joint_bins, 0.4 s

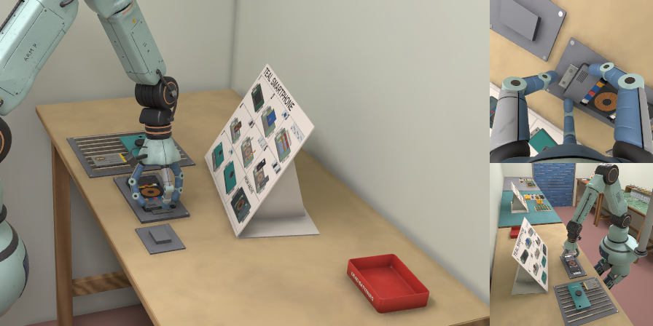R joints -13 21 122 -24 32 -55, 370 46 33, 0 -19 -98, 2 98 -19, 60, tips 0 -32 145, 39 14 145, -37 15 145. Torso joints 240. Base. Camera -189 -1517 907, 40 82 -42, 91 -41 7

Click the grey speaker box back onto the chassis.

128 123 129 131 132 125 127 128 116 130 141 134 130 115 134 130 128 128 128 128
